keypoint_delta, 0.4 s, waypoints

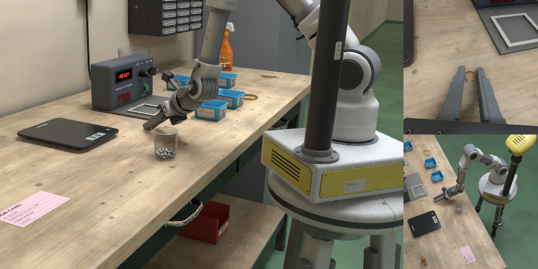R -128 412 1289, -58 59 56, 69 0 72, 18. Camera 427, 1 32 95, 100 -4 0

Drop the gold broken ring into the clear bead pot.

R505453477514501514490501488
